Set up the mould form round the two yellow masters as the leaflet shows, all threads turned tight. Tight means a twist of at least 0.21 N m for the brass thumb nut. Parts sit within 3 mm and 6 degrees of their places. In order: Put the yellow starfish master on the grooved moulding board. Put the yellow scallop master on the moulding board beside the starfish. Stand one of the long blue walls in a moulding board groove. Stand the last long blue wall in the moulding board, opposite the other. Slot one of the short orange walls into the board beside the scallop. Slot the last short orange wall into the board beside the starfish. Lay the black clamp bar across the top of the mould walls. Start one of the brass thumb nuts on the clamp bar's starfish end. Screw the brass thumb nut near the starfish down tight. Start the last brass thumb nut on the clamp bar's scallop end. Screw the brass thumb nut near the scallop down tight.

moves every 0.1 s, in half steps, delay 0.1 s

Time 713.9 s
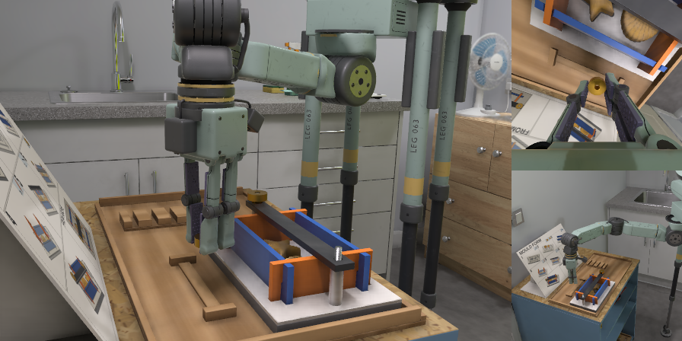C512 R488551396500600500574500432027e480502486

R592460466500474500500
R594462466500474500500
R594462466500472500500
R590472469498474500500
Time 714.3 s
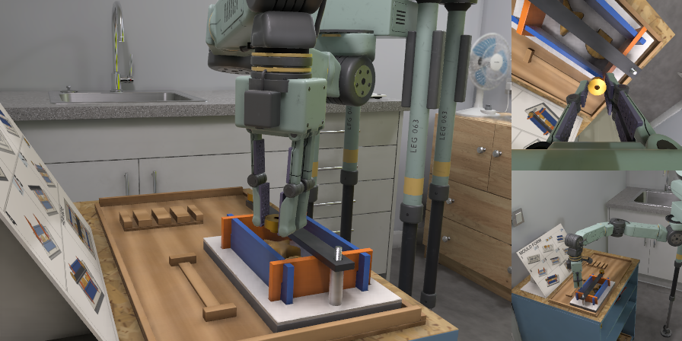C512 R508543388500600500586500449027e491498477

R577486473498478500500
R548504483500486500500
R517520493
R502524500
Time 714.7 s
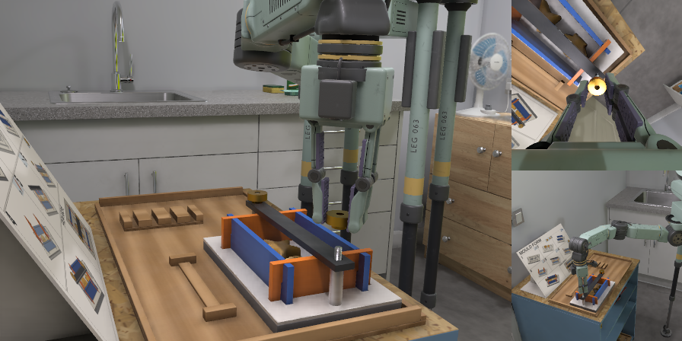C512 R522541383500600500592500461027e501496470

R498518500
hold
R500502500
hold
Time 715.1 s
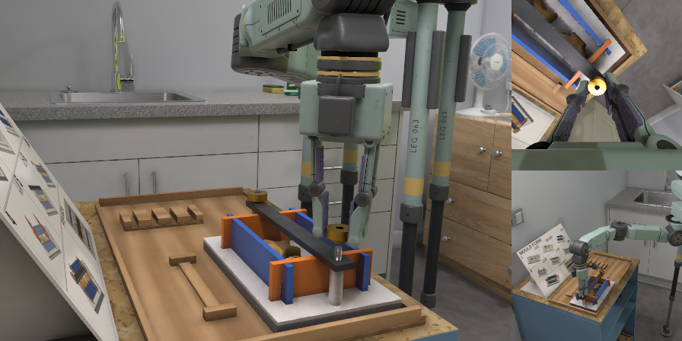C512 R522544383500600500592500461027e500498470

hold
R500508502
R500514502
R498514502500498498500
R498512500
R500512500500500500500
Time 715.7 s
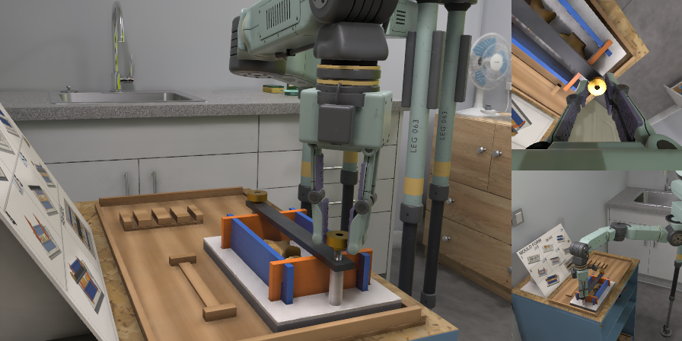C512 R522546384500600500592500461027e499499470

R500510500
hold
hold
R500502500500544500500
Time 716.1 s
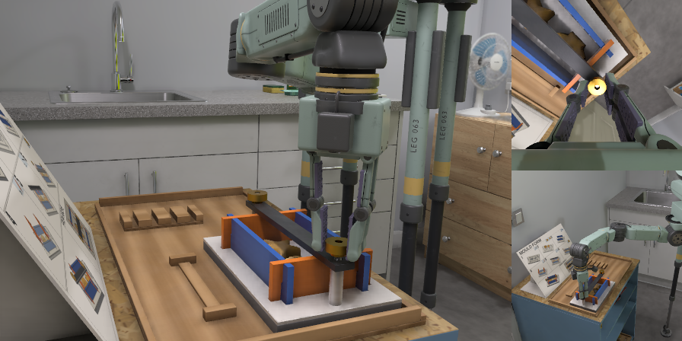C512 R522548384500600500592500462027e499500470

R500502500500588500500
R500504500500602500500
R500504500500604500500
R500502500500602500500
